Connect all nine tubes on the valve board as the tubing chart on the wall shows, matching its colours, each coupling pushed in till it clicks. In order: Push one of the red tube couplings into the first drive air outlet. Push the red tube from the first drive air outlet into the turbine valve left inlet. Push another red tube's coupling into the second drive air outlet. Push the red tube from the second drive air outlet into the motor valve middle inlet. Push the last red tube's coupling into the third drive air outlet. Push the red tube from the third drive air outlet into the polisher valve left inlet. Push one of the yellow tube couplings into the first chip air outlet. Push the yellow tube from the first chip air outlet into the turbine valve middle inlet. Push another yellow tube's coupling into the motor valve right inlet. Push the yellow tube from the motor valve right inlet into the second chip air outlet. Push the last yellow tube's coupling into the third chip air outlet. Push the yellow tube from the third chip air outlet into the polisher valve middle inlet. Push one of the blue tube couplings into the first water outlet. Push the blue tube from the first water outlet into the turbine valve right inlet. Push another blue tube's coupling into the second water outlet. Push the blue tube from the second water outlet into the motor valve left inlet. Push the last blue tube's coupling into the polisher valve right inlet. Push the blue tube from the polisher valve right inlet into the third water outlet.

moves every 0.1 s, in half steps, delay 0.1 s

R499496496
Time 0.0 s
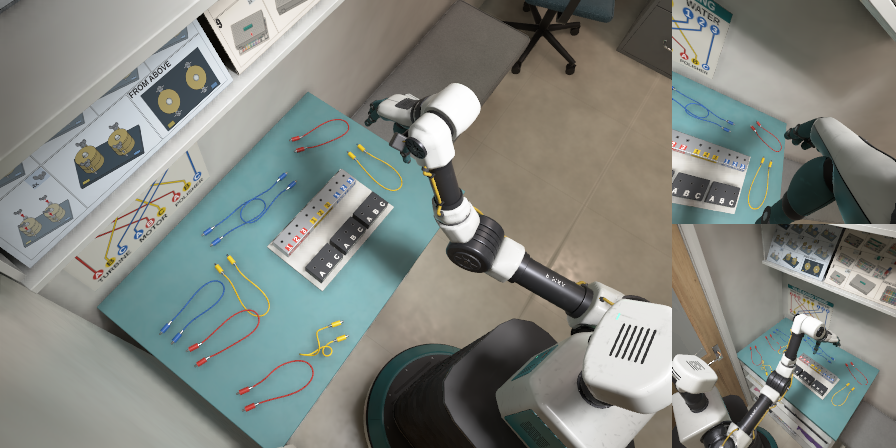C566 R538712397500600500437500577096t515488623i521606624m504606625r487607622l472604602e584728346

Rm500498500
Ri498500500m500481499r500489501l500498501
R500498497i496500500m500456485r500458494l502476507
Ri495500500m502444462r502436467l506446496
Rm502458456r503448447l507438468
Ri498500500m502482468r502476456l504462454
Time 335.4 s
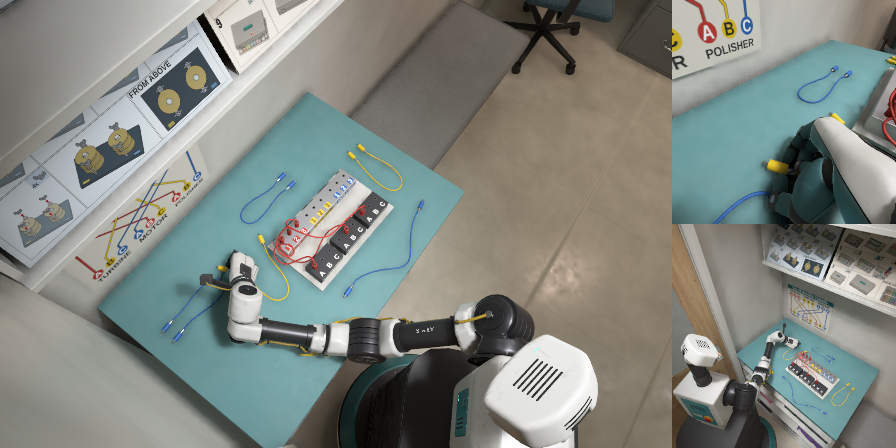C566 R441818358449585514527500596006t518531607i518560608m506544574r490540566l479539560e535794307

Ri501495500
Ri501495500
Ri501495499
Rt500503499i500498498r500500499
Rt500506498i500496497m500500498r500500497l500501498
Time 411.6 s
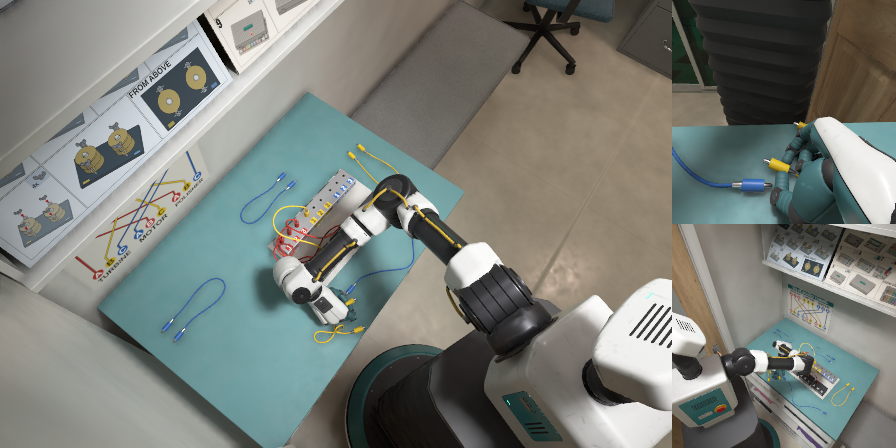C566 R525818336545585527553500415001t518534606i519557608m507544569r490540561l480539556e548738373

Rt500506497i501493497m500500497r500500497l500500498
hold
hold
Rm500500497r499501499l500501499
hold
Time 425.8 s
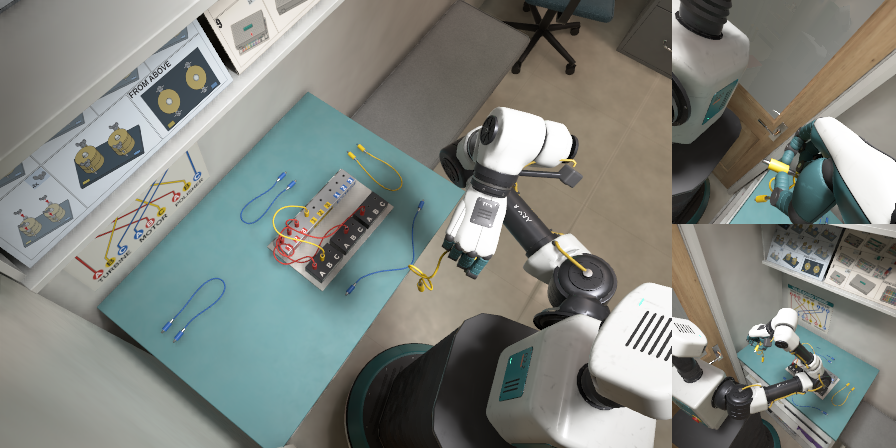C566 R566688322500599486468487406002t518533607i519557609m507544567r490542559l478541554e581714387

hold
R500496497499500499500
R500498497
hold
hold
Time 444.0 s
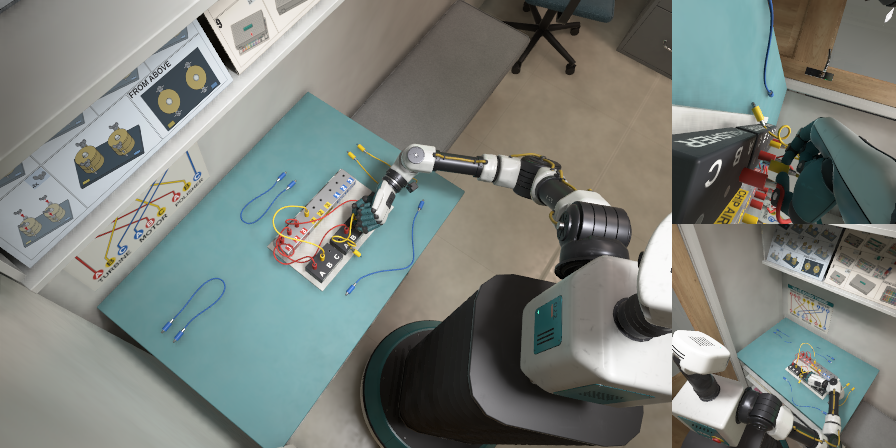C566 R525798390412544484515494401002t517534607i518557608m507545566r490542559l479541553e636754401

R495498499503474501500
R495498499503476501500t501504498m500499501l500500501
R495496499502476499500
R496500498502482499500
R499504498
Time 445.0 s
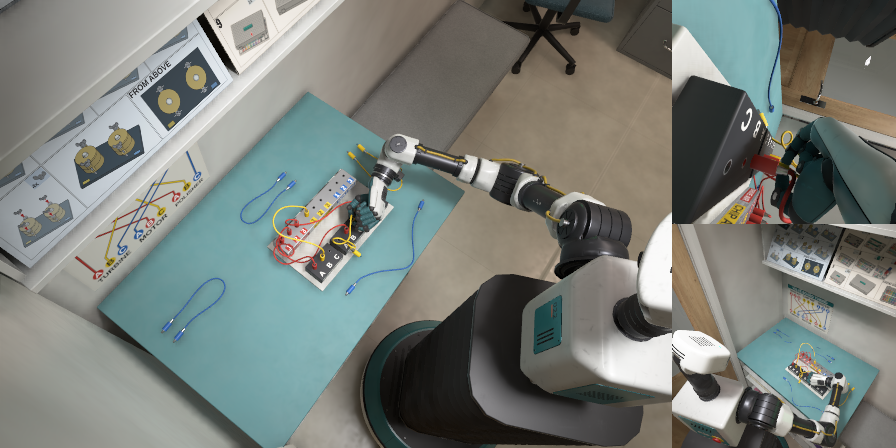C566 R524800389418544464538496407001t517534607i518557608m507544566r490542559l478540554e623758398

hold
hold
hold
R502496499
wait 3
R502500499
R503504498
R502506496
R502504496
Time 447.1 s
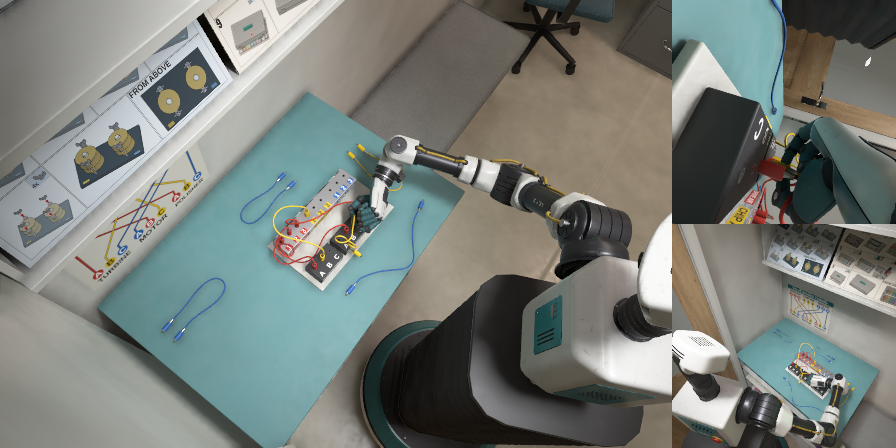C566 R525802389418544464538496408001t516535606i519556608m507545565r490543557l478541552e623758397

R502504499m500500499r500500499l500500499
R500506500i506476481
R500512500t505525482m500500499
R499516503t505525482r500501499
R499520503
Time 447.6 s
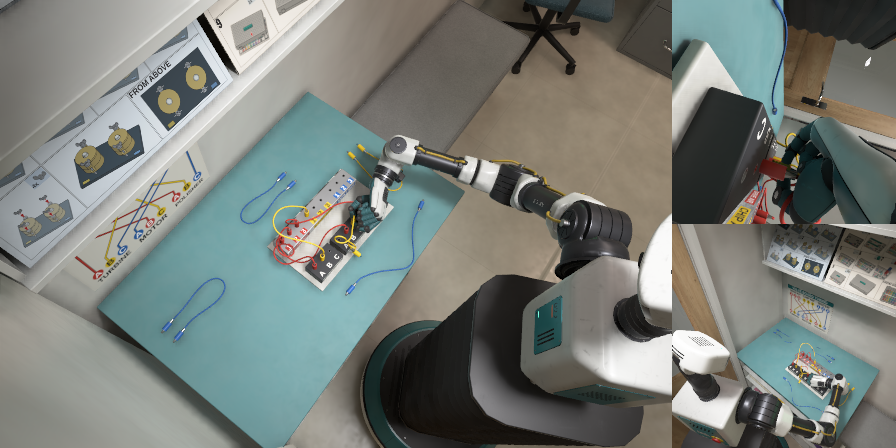C566 R525802389417544464538496408000t516536606i518557608m507545564r490542556l478541551e623758397

R499522505
R500524507
R501524506
R501518506
R499518505
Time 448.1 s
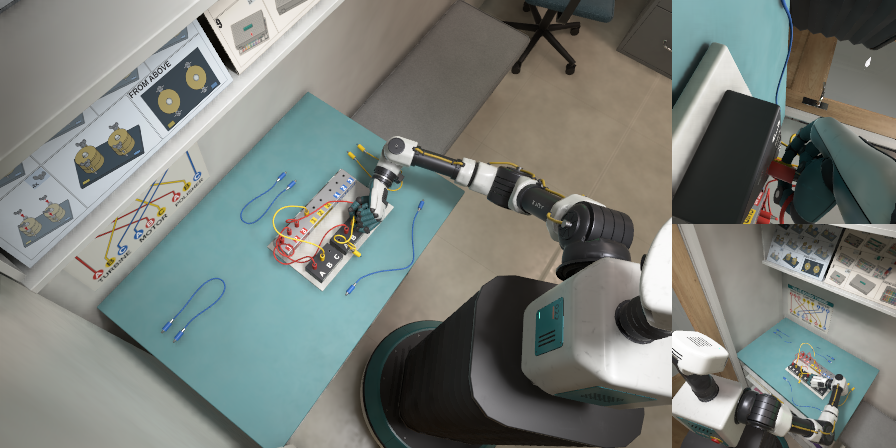C566 R525804390417543464538496408000t515537606i518557609m507545563r490543556l478541551e621759396

R497518502
hold
hold
hold
hold
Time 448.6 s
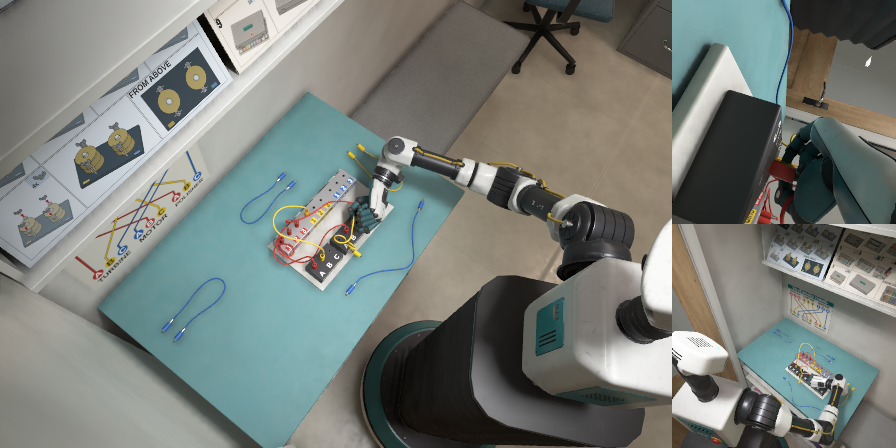C566 R525804390418544464538496408000t515537605i518558609m507545563r490543556l478541551e621759396

R498508501t506521486i506476483r500500501
R498498501t505511495i503488492m499499504r500500503l501498502
R498496501t503496500i500504498m499499509r500496506l500499505
R500494504t502490502i499509499m499500508r500497508l501498505
R509482515t501488503i496510499m500500506
R520464530t501489502i497508499m500500503r500500504l501500502
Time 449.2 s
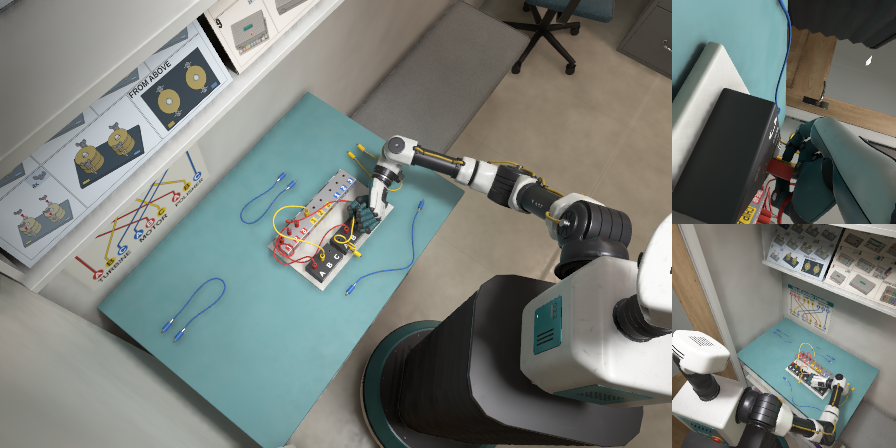C566 R525803391418544465538496407007t517531606i519564608m506544572r490540563l478539556e622759397

R535442546t500493500i498503500l500500502
R548428560t500496499i500499500m500500501l500500502
R559424567500500496500l500500502
R564434562500500488500t500501499
R570466537504500467500t500504499
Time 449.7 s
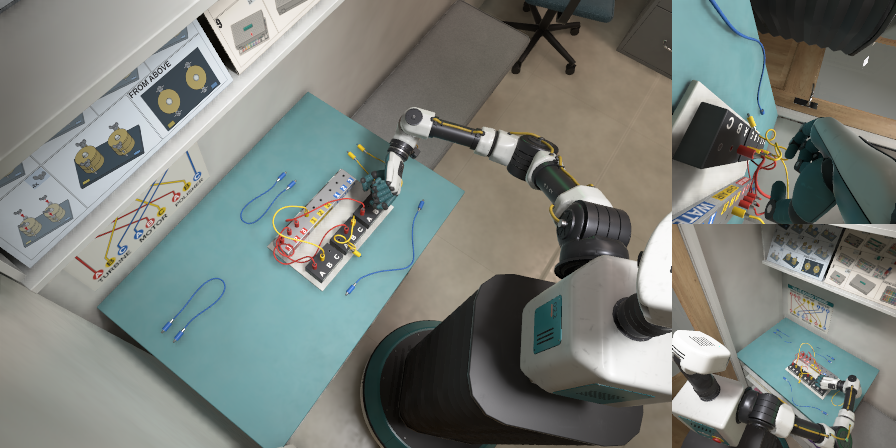C566 R536789404418546465537495407018t518522607i517567607m506543574r490540566l478539559e631745409

R575500511508502448500t500504500
R577520488510504435500
R571524478512508434500
R557526458513512436500
R540530438512518439500
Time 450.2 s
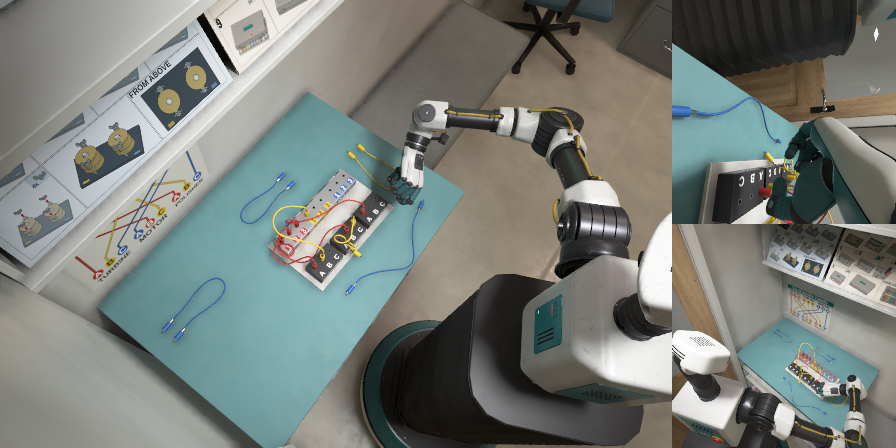C566 R555792405447580473529486405014t518526607i517567607m506543574r490540566l478539559e640729417

R503536412513528452500
R468536393515536467500
R447528394516540483500
R443520406517544494500
R435510420517548501500
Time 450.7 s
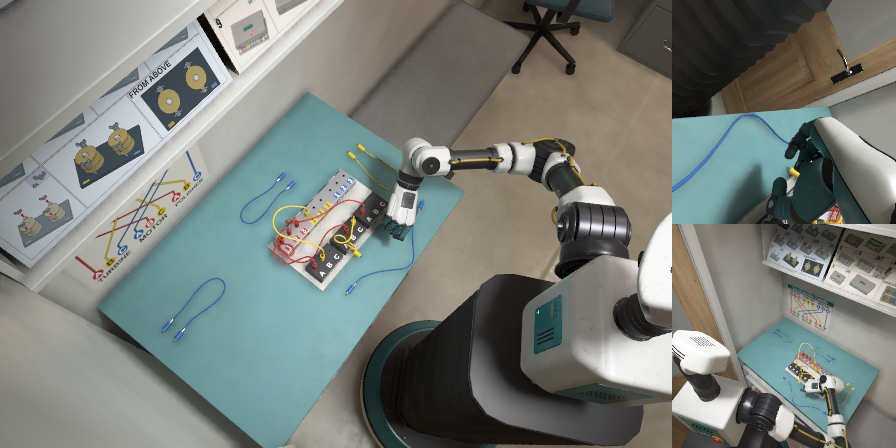C566 R552801384470595493498493400014t518526607i517567607m506543574r490540566l478539559e642745408

R425496435515554510500
R418486454512558512500
R422482475507558512500
R432486492504554507500
R447490502502542503500
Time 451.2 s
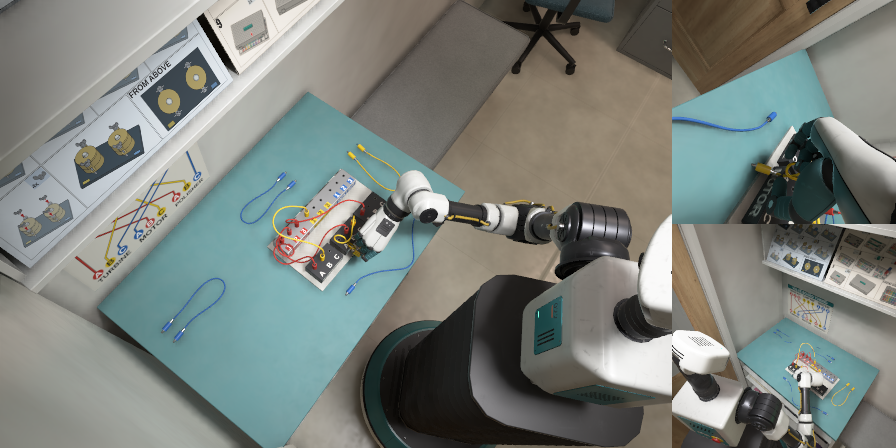C566 R534800373467593517454499411014t518526607i517567607m506543574r490540566l478539559e635772378

R464494506501530502500
R483496503500516500500
hold
hold
hold
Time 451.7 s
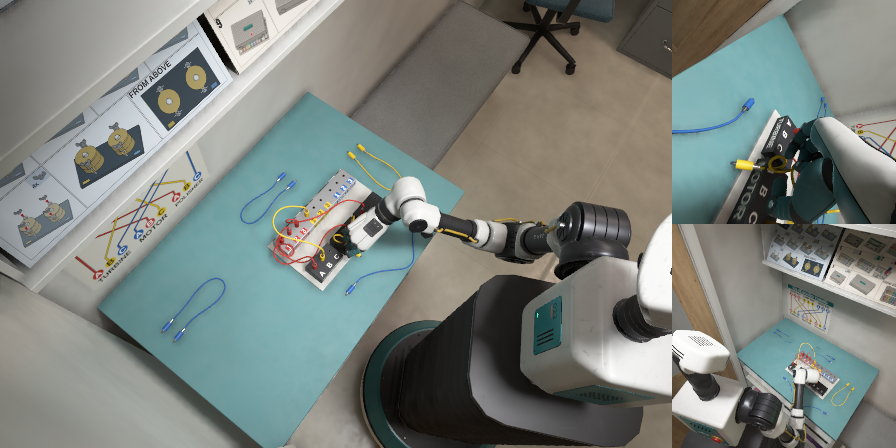C566 R528799374470593522438499421014t518526607i517567607m506543574r490540566l478539559e628777367

R500514493498484492500
R501530490493470485500
R499542491494474487500
R500546493
R500542493
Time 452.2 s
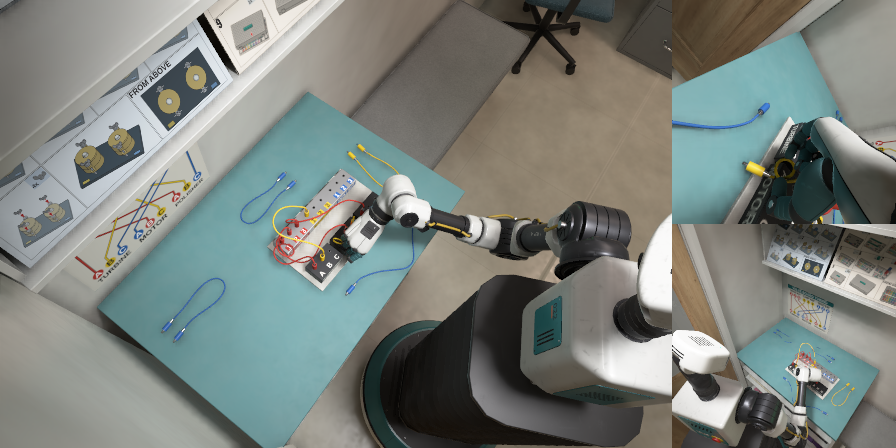C566 R528805372474595515451501413014t518526607i517567607m506543574r490540566l478539559e624776369

R500534496
R499526498
R497522499500500500500
R497518499
R497516499
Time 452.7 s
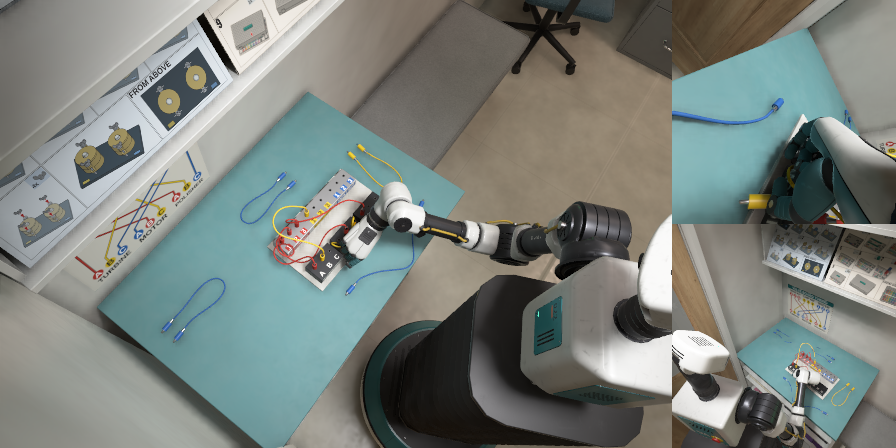C566 R528813372474595515451500413013t518527606i517567607m506543574r490540566l478539559e624777365

hold
Rt500499501
R499512503
hold
Rt501498502
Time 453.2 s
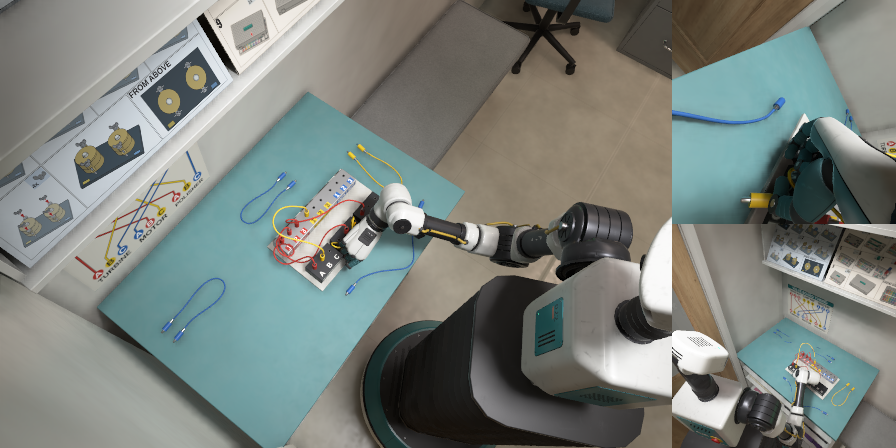C566 R528813372474595516451501413012t516528605i517567607m506543574r490540566l478539559e624777365

Rt501497502
R500508500
R501500497t502496502
R502492496t502496503
R506482494
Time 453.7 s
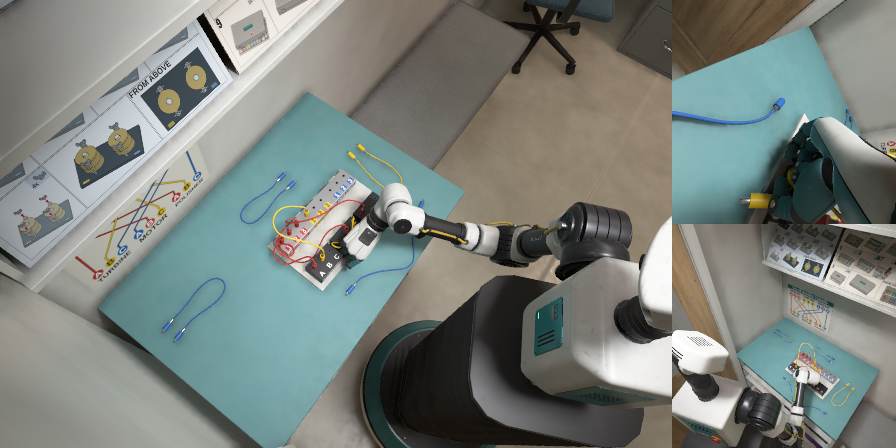C566 R528813372474595516451501413013t517527606i517567607m506543574r490540566l478539559e624777365

R508474490
R512464488t500501499
R513458487
R515456486t499502498
R512462488
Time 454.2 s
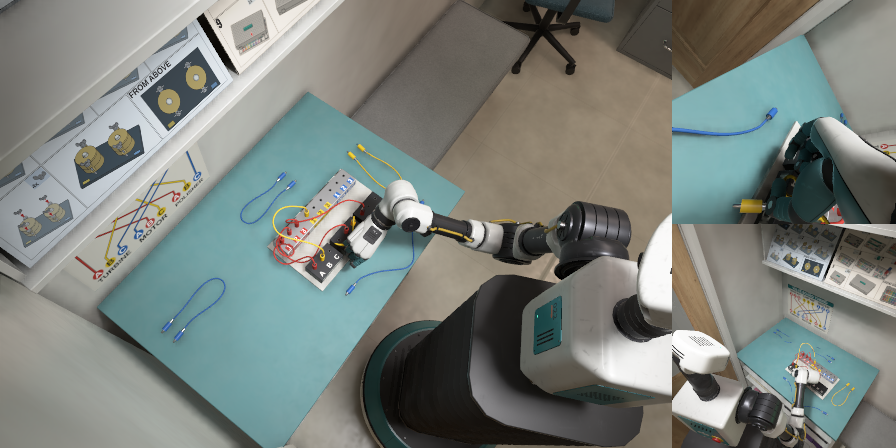C566 R531806370474595515451501413015t518526607i517567607m506543574r490540566l478539559e626777366

R507476493
hold
hold
hold
hold
R512502516496500509500
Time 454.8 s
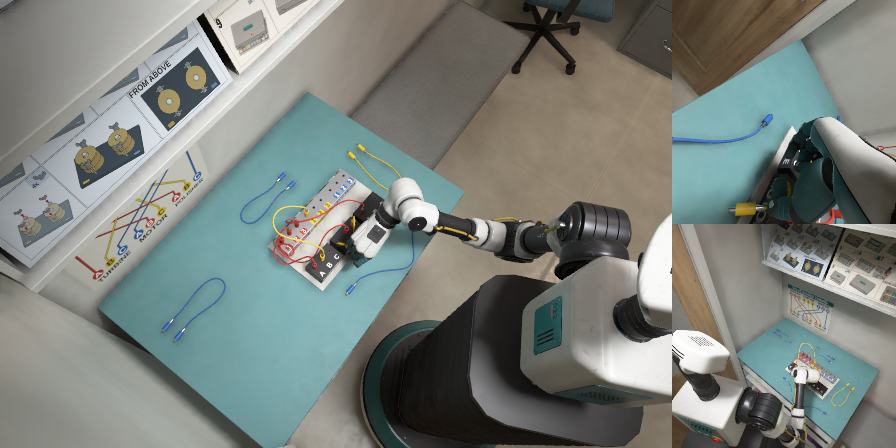C566 R532802369474595515451501413014t517526606i517567607m506543574r490540566l478539559e628776367

R526506535494500520500
R537508550494502525500
R535508546494502525500
R515518528494500518500
R493530511497500507500
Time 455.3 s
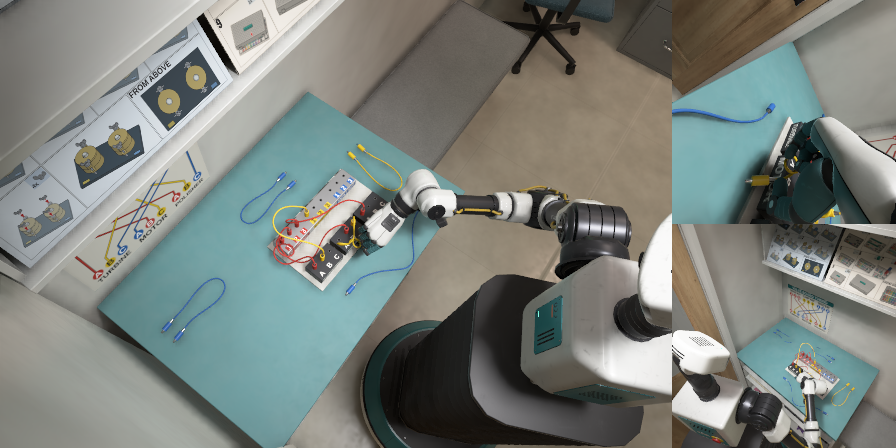C566 R538804378459591511451489414014t517527606i517567607m506543574r490540566l478539559e644766385

R479534501
R478532499
R484526500
R489520502
R494516501
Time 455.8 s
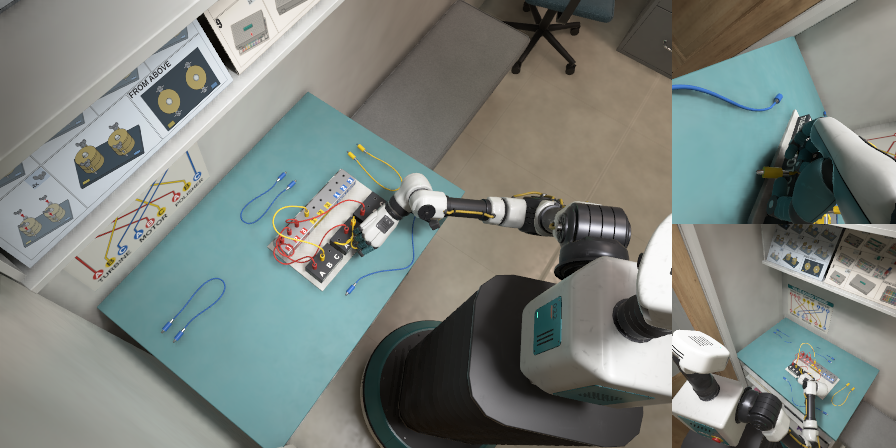C566 R534812379458590510451487414014t517527606i517567607m506543574r490540566l478539559e642768382

R496510500
R497504499
hold
hold
hold
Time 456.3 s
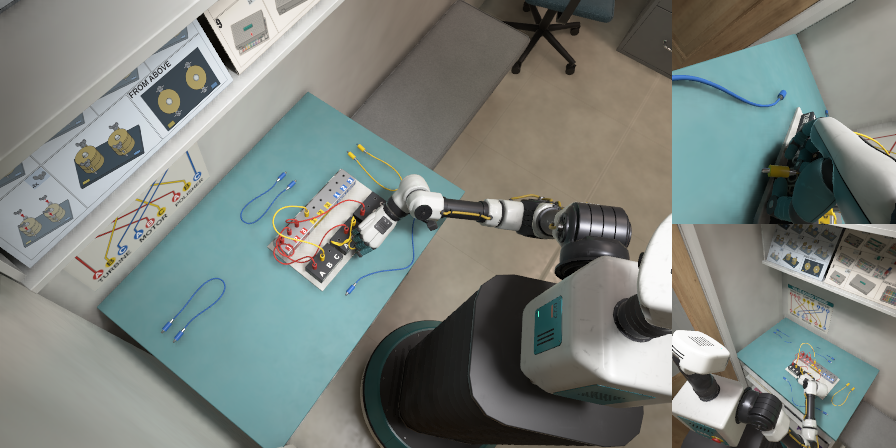C566 R534814379458590510451487414014t517527606i517567607m506543574r490540566l478539559e641769381

hold
R499500498
hold
hold
hold
hold
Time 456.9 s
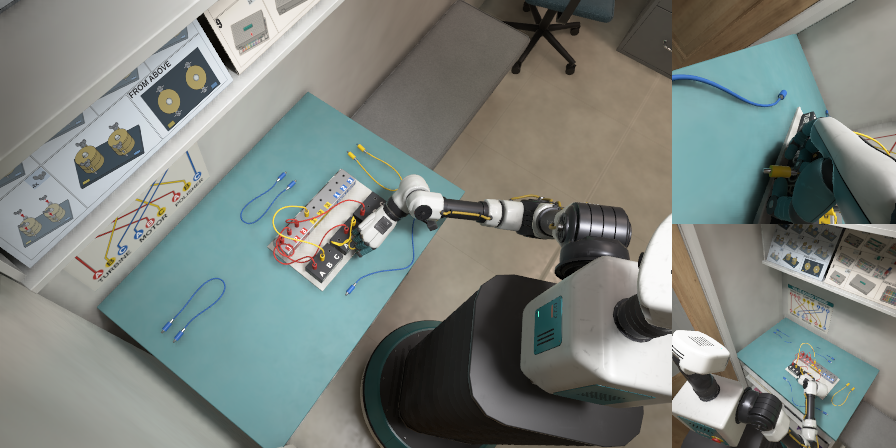C566 R534814380458590510451487414014t517527606i517567607m506543574r490540566l478539559e641769380

Rl501499501
R497498499m500500501
R497498502
R498496504r500500501
Rl500501500
